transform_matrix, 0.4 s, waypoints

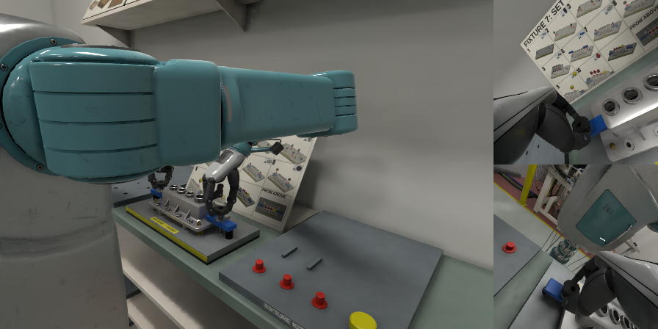R 426 -98 85, 0 -1 -100, -94 35 -1, 17, tips 15 25 124, 16 69 125, 7 43 68. L 478 152 86, 0 1 -100, -100 -3 0, 18, tips 17 -23 124, 15 -69 125, 6 -44 67. Base. Camera -76 -456 355, 84 49 -25, 51 -86 4
right matrix: -0.352 -0.936 0.004 0.426 -0.936 0.352 -0.009 -0.098 0.007 -0.007 -1.000 0.085; gripper: 0.017; thumb: 0.015 0.025 0.124; index: 0.016 0.069 0.125; middle: 0.007 0.043 0.068
left matrix: 0.031 -1.000 0.003 0.478 -1.000 -0.031 0.005 0.152 -0.005 -0.003 -1.000 0.086; gripper: 0.018; thumb: 0.017 -0.023 0.124; index: 0.015 -0.069 0.125; middle: 0.006 -0.044 0.067
base: 0.000 0.000 0.000

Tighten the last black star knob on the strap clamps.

right matrix: -0.902 -0.431 0.000 0.426 -0.431 0.902 -0.003 -0.098 0.001 -0.003 -1.000 0.085; gripper: 0.002; thumb: 0.017 0.039 0.121; index: 0.017 0.056 0.122; middle: 0.007 0.043 0.065
left matrix: -0.625 -0.781 -0.003 0.477 -0.781 0.625 -0.003 0.152 0.004 0.001 -1.000 0.086; gripper: 0.003; thumb: 0.015 -0.035 0.122; index: 0.018 -0.056 0.121; middle: 0.006 -0.044 0.063
